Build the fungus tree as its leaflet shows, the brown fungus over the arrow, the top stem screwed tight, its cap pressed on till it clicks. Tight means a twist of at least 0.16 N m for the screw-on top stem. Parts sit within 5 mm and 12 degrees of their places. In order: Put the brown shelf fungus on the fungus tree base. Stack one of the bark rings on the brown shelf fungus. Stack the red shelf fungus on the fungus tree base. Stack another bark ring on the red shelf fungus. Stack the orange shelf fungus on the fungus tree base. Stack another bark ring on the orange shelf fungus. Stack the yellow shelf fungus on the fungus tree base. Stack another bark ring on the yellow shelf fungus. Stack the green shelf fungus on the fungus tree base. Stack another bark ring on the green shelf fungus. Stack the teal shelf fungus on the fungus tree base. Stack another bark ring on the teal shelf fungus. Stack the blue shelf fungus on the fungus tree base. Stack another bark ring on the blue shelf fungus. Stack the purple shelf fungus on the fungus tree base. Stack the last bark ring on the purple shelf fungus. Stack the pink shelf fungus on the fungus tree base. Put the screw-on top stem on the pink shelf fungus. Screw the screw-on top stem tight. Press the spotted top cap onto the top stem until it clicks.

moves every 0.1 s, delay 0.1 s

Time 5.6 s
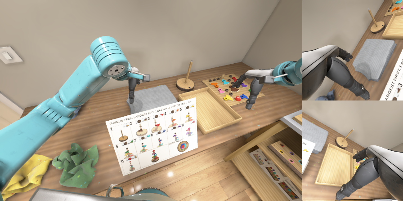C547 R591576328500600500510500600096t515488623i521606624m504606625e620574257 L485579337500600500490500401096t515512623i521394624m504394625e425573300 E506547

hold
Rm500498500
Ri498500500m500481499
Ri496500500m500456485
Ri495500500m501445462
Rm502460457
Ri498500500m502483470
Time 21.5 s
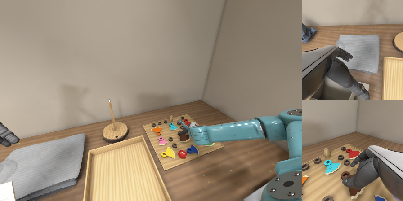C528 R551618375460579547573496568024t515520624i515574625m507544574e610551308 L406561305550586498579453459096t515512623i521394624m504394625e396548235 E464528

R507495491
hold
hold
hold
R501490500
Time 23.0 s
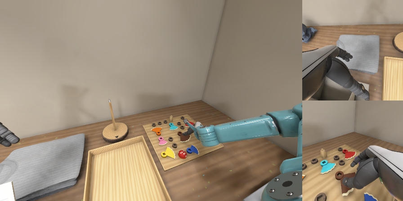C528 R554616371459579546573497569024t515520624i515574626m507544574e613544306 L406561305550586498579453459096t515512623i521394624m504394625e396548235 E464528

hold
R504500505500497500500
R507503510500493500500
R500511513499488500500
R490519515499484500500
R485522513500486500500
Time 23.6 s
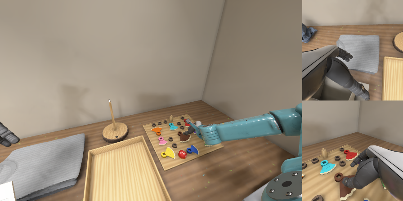C528 R555617374455579542566498575024t515520624i515574626m507544574e613543305 L405561305550586498579453459096t515512623i521394624m504394625e396548235 E464528

R487519510501492500500t500502501i500497500
R490514506500497500500t500507501i500491500
R493509504t500502500i500497500
R496505503t500508498i501492498m500500499
Rt500503500i500497500m499500500
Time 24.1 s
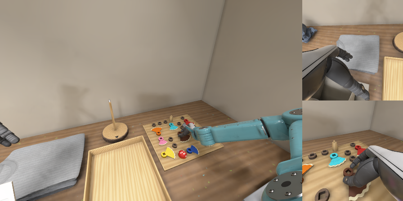C528 R549626379450579535555498584017t515524625i515568626m507544574e611551308 L405561305550586498579453459096t515512623i521394624m504394625e396548235 E464528

R500500500t499500500i500498500
Rt500506499i500493499m500500499
Rt501515496i502485495m500500497
Rt502521494i503480493
Rm500500497
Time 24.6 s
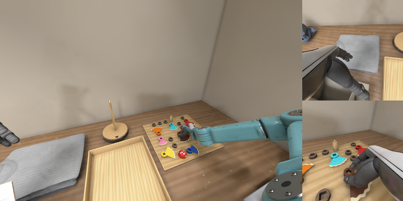C528 R548627379450579535555498584013t515526624i515565625m506544572e610552308 L405561305550586498579453459096t515512623i521394624m504394625e396548235 E464528

Rt502522493i503480493m500500497
Rm500500497
Rm500500497
R500499500
R499492501m500500497
R497482503
R492470509m500500497
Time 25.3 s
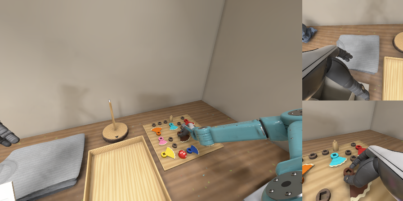C528 R548625379450579535555498584012t515527624i516565625m506544567e611551308 L405561305550586498579453459096t515512623i521394624m504394625e396548235 E464528

R485462517
R475459527
R467459535m500501499
R461460537
R458461535e463527527
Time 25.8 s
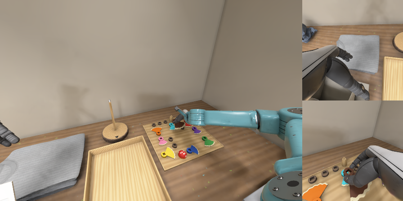C528 R538607390450579535555498584013t515527624i516565625m506544564e607554311 L405561305550586498579454459096t515512623i521394624m504394625e396548235 E464528

R455460529e456520529
R452458523e451513528
R450458516501501500500e448507526
R448457510501503500500e445500524
R446459503501505500500
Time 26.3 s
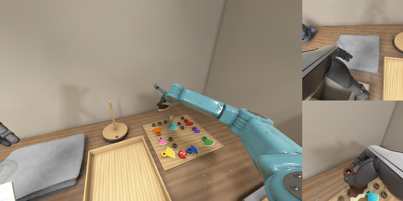C528 R514585404450579535555498584013t515527624i516565625m506545563e584564326 L405561305550586498579454459096t515512623i521394624m504394625e396548235 E464528

R445461496501506500500
R444466488501506500500
R442472480500506500500
R441479473500506500500e443485501
R442484469501506500500
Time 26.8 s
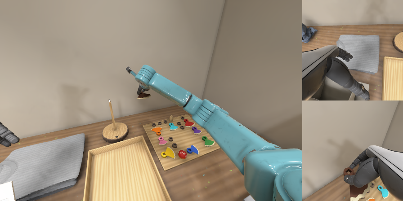C528 R485566401453579540563498578013t515527624i516565625m506545563e552559333 L406561305550586498579454459096t515512623i521394624m504394625e396548235 E464528

R447489466501505500500
R452494466500504500500
R464497473
R476499481500501500500
R489500491
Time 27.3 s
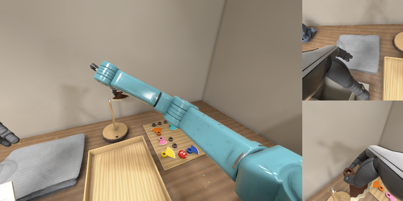C528 R459561384457579544569498572013t515527624i516565625m506545563e527554329 L406561305550586498579453459096t515512623i521394624m504394625e396548235 E464528

hold
R500500500
hold
R499500500
R491501501e493494498
R483502501500501500500
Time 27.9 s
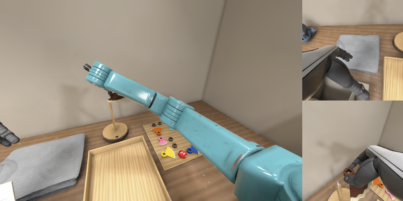C528 R456561382457579544569498572013t515527624i516565625m506545563e524554328 L406561305550586498579453459096t515512623i521394624m504394625e396548235 E464528

R479505500
R480508500500502500500
R488511501
R496513500
R500514500
